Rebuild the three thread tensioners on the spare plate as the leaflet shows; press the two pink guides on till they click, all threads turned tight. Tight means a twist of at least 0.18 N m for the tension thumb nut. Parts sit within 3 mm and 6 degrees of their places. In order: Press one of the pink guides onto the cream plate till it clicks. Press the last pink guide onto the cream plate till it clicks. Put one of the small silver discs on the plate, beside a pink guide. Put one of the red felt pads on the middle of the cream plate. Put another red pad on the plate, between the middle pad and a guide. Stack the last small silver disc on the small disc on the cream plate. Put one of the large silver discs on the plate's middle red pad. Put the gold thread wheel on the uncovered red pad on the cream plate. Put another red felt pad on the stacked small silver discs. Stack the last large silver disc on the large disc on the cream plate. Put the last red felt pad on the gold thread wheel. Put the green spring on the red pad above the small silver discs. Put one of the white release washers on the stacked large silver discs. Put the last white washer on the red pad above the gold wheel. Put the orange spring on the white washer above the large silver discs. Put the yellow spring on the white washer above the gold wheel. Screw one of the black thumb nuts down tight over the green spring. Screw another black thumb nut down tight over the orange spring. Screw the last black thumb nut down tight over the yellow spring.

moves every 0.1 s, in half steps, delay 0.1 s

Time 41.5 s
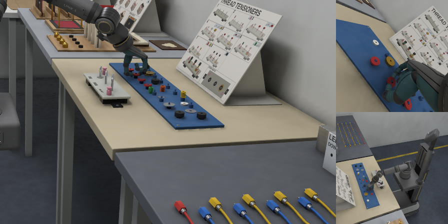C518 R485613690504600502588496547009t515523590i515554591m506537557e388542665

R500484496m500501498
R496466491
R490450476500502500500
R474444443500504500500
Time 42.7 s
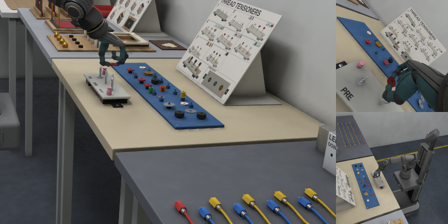C518 R468598656504600502591495542010t515523590i515554591m506538554e369530649

R490510476
R497508490
hold
hold
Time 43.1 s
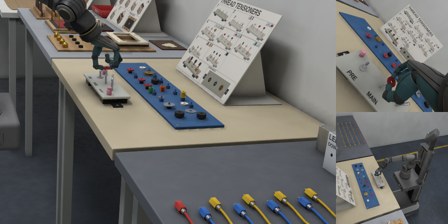C518 R465599650504600502591496541010t515523590i515554591m506538554e367530648

hold
R501502502
R499506503
R499514503
R500518500
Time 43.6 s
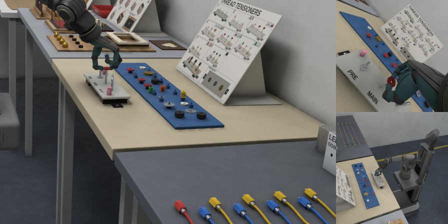C518 R465600650504600501591496541010t515523590i515554591m506538554e367530648

R502522499
R502524499
R502526499
R502526499
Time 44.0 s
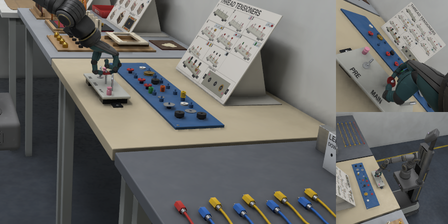C518 R465604650504600501591496541010t515523590i515554591m506538554e368529646

R502526499e515494490
R500524500
R500518500
R500510500i500496499
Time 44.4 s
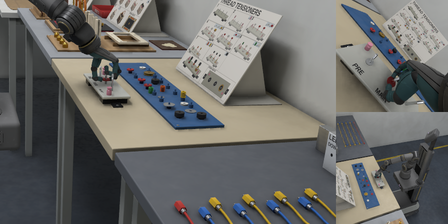C518 R465608650504600502591496541010t515523590i515554591m506538554e371528644

Rt499501499i500497499m500500501
Rm500499502
Ri501496499
Rt500502499
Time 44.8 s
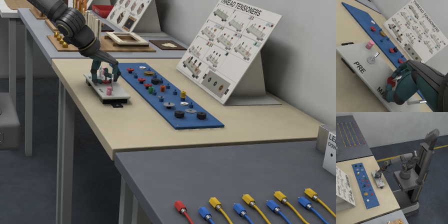C518 R465609650504600502591496541010t514523590i515554592m506537554e371527643

R502502499i501495498
Rm500501500
hold
Ri500496499
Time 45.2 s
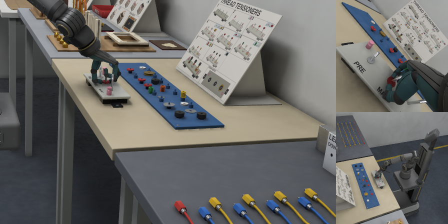C518 R465610650504600502591496541009t514523590i515554592m506537555e372527643

Rt500501500i500499500m500499500
R500500500500502500500t500499500i500501500m500499501
Ri500501500
R500498500500500500500t499498500i500502499
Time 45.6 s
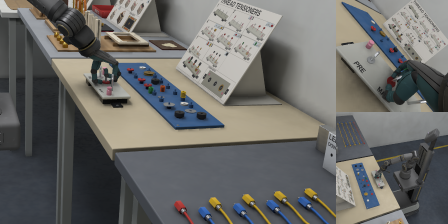C518 R465610650504600502591496541010t514523591i515555592m506537555e372527643

R502492499t499497500i500502499
R503482501t499494500i499506500m500500501
R503462501t500496500m500501503
R504444504t500499500i499503500m500501504
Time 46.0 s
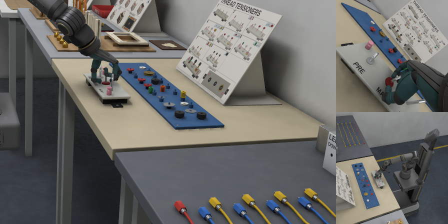C518 R465608650504600502591496541016t513519591i514558592m505537556e371527644

R520432519500496500500t500499500i500502500m500501505e493512526
R542432540500492500500m500499504e520504514
R566454561501488502500e555492498
R583478577501488502500e579492492
